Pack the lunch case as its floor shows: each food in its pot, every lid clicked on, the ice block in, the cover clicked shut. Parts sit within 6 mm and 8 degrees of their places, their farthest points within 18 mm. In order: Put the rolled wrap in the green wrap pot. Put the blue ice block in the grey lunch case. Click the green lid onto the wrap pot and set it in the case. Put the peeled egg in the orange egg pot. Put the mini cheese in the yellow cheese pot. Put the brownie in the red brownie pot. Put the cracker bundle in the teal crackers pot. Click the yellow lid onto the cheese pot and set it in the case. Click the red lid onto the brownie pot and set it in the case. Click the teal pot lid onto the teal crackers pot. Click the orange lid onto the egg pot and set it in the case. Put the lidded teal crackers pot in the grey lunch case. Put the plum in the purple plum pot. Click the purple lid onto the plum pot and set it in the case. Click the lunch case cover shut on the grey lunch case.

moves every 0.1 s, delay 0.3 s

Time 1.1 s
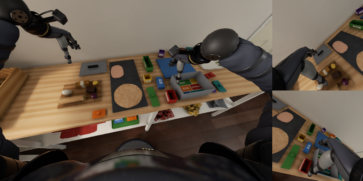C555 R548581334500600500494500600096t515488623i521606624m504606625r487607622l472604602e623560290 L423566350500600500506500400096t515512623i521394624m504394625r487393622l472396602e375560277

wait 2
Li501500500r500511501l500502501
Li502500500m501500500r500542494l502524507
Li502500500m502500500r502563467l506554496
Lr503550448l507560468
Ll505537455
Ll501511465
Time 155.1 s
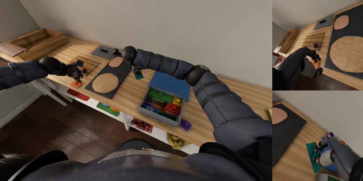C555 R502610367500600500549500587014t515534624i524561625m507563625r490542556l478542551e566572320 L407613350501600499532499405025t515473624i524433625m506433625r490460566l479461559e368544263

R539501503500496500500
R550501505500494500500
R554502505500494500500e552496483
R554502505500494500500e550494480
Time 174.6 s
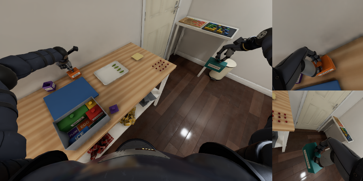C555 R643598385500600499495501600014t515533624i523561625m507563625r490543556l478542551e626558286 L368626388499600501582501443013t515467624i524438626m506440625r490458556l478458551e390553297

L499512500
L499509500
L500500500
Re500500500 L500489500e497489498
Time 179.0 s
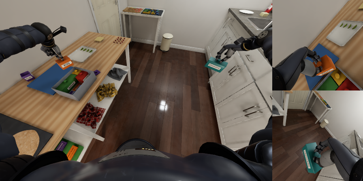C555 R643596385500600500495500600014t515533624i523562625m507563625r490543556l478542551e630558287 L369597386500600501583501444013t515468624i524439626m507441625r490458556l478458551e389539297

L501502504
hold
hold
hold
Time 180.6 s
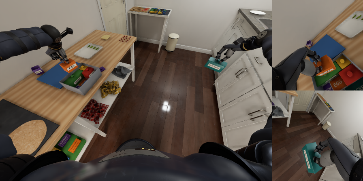C555 R643598385500600499495501600014t515534624i523562625m507563625r490543556l478542551e627558285 L382599376500600501590501457013t515468624i524439626m507441625r490457556l478458551e384536288

L511506491
L504502497499499499500
hold
L500500499
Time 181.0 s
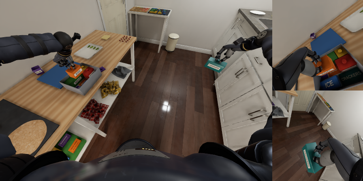C555 R643599385500600499495501600013t516534625i524562626m507563625r490543556l478542551e627558285 L393602367499600502596502471013t515468624i524439626m507441625r490457556l478458551e384535287

hold
hold
hold
hold
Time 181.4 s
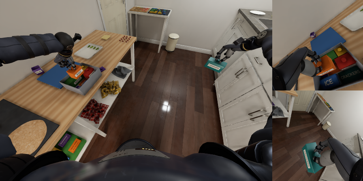C555 R643598385500600499495501600013t516534625i524562626m507563625r490543556l478542551e627558285 L394603366500600501596501471013t515468624i524439626m507441625r490457556l478458551e384535287

hold
hold
L500504501501500500500
L501509502
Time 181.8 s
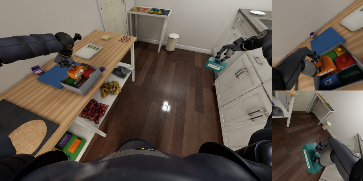C555 R643598385500600499495501600013t516534625i524562626m507563625r490543556l478542551e627558285 L394603366500600501596500471013t515468624i524439626m507441625r490457556l478458551e384535287

L501513501
Ri499494498m500497499 L500515500
L500513500
L500511500
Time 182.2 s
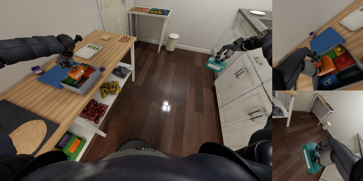C555 R643598385500600499495501600013t516534625i524562626m507563625r490543556l478542551e627558285 L394605367500600502596501471013t515468624i524439626m507441625r490457556l478458551e384536288

L500509499
L500507499
L500504500
hold
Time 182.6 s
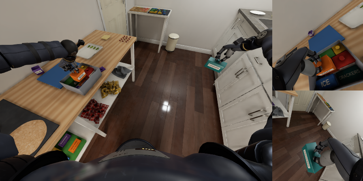C555 R643598385500600499495501600014t516534625i524561625m507563625r490543556l478542551e627558285 L394611367500600502596501471013t515468624i524439626m507441625r490457556l478458551e385539289

hold
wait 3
L499499499
hold
hold
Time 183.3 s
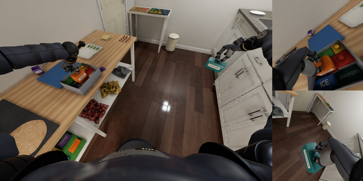C555 R643598385500600499495501600014t516534625i524561625m507563625r490543556l478542551e627558285 L394613367500600502596501471013t515468624i524439626m507441625r490457556l478458551e385540289

hold
L500505500
L500512500e502502502
L500519500e503506504
L500521500e503507504
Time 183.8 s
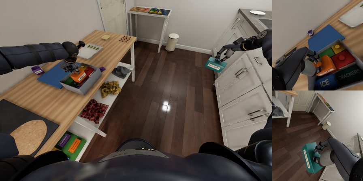C555 R643598385500600499495501600014t516534625i524561625m507563625r490543556l478542551e627558285 L394613367500600502596501471013t515468624i524439626m507441625r490457556l478458551e385540289

L500518499
L500513499
L500509499
L500506500
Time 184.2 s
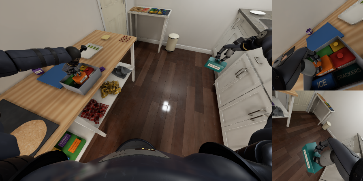C555 R643598385500600499495501600014t516534625i524561625m507563625r490543556l478542551e627558285 L394620367500600502596501471013t515468624i524439626m507441625r490457556l478458551e386542290

L500502500
L500500500
hold
hold
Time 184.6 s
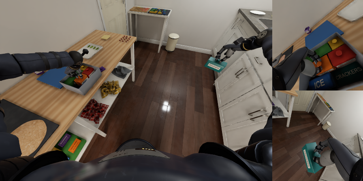C555 R643598385500600499495501600014t516534625i524561625m507563625r490543556l478542551e627558285 L394625367500600502596501471013t515468624i524439626m507441625r490457556l478458551e387545291

Lt500495498i500502499m500502499
L500499499t501500500i500501500m500501500
Lt500502500i500499500m500498500
L500498500t500503500i500497500m500497500
L500496500t500503500i500496500m500496500
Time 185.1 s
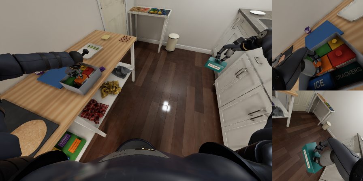C555 R643598385500600499495501600014t516534625i524561625m507563625r490543556l478542551e627558285 L394625367500600502596501471013t515468624i524438626m507441625r490457556l478458551e387545292

L500492500t500504500i500495500m500493500r500501502l500501501
L500485499r500500504l501502505
L500480499i499499500m500497500r500501503l500501504
L500486499r500502506l501502504
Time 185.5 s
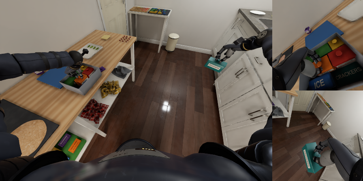C555 R643598385500600499495501600014t516534625i524561625m507563625r490543556l478542551e627558285 L394624367500600502596501471020t515471624i524435626m507437626r490457556l478458551e386544291

Lr500502505l501501504
L499500500r500501505l501501504
Lr500500502
Lr500500502
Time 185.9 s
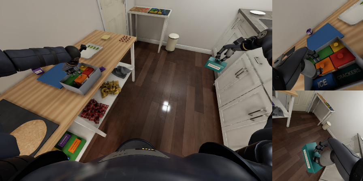C555 R643598385500600499495501600014t516534625i524561625m507563625r490543556l478542551e627558285 L394618367500600502596501471026t515474624i524433626m507432626r490459561l478460555e385542290

hold
L500495499
L500486500
L500485500
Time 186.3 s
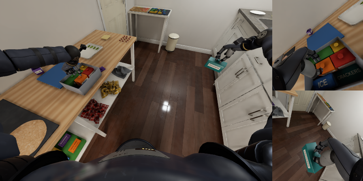C555 R643598385500600499495501600014t516534625i524561625m507563625r490543556l478542551e627558285 L394618367500600502596501471026t515474624i523433626m507432626r490460566l479461559e385542290

L500492500
hold
hold
hold
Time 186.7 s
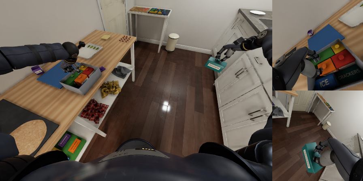C555 R643598385500600499495501600014t516534625i524561625m507563625r490543556l478542551e627558285 L394613367500600502596501471026t515474624i523433626m507432626r490460566l479461559e385540289

hold
hold
Rt500510497i498494498
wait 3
B500500502
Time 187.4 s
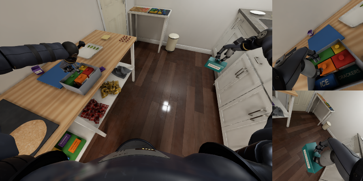C555 R643598385500600499495501600014t515534625i524561625m507563625r490543556l478542551e627558285 L394613367500600502596501471026t515474624i523433626m507432626r490460566l479461559e385540289

B500500509
B499500520
R498499501 L498501499 B499500531
B499500540
